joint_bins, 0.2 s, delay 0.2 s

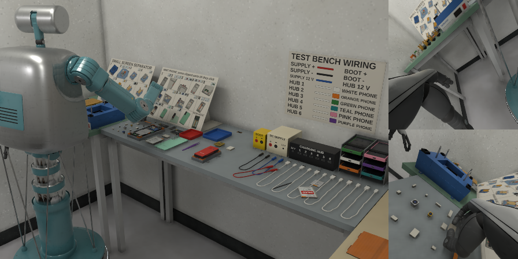R joints 45 23 -28 74 67 -81 -53, 530 -168 816, -8 2 -100, 30 96 0, 5, tips 18 32 107, 18 61 108, 7 43 65. L joints -66 -9 23 128 60 -29 -56, 80 305 720, 0 0 -100, -100 -1 0, 96, tips 15 12 123, 21 -106 124, 4 -106 125. Torso joints 296. Base. Camera -1157 -1361 1543, 83 42 -36, 45 -89 -1

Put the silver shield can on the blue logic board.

128 128 128 128 128 128 128 0 128 128 128 128 128 128 128 128 128 128 128 128 128 128 128 128 255 128 128 128 128 128 128 128 128 128 128 128 128 128
